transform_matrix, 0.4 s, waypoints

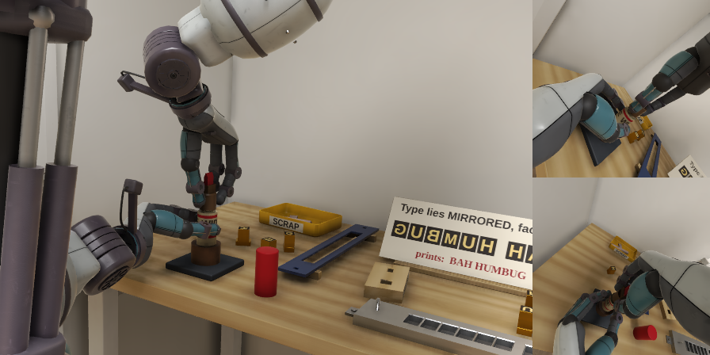R 517 176 133, 0 1 -100, 98 -20 0, 19, tips 21 37 153, 34 75 154, 9 76 154. L 510 181 77, 83 -53 -17, -53 -85 0, 27, tips 22 -33 153, 30 -80 155, 6 -81 155. Base. Camera -330 -309 366, 90 40 -20, 41 -91 5
right matrix: 0.204 0.979 -0.003 0.517 0.979 -0.204 0.011 0.176 0.010 -0.005 -1.000 0.133; gripper: 0.019; thumb: 0.021 0.037 0.153; index: 0.034 0.075 0.154; middle: 0.009 0.076 0.154
left matrix: 0.147 -0.532 0.834 0.510 -0.087 -0.847 -0.525 0.181 0.985 0.005 -0.170 0.077; gripper: 0.027; thumb: 0.022 -0.033 0.153; index: 0.030 -0.080 0.155; middle: 0.006 -0.081 0.155
base: 0.000 0.000 0.000

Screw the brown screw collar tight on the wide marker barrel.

right matrix: 0.753 0.658 0.002 0.517 0.658 -0.753 0.003 0.178 0.004 -0.001 -1.000 0.132; gripper: 0.021; thumb: 0.021 0.036 0.153; index: 0.034 0.076 0.154; middle: 0.009 0.078 0.154
left matrix: 0.145 -0.534 0.833 0.510 -0.083 -0.846 -0.527 0.180 0.986 0.008 -0.167 0.077; gripper: 0.012; thumb: 0.024 -0.057 0.146; index: 0.030 -0.061 0.149; middle: 0.006 -0.071 0.151
